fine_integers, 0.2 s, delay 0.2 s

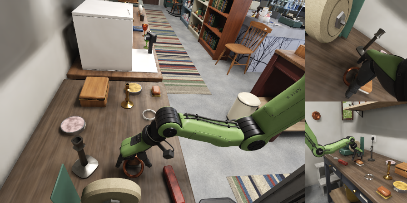R 585 -162 905, -8 3 -100, 99 -7 -8, 66, tips 15 -8 124, 15 101 125, 6 44 74, -10 40 66. Camera 603 131 1442, -14 -75 -64, -99 10 10
58500,-16199,90500,-22444,-20875,497,6553,1515,-810,12409,1508,10116,12517,624,4370,7391,-999,4037,6568

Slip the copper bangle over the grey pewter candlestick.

58379,-16282,89646,-21314,-21396,2047,6543,1503,-805,12497,1504,10133,12547,623,4377,7394,-1001,4047,6556
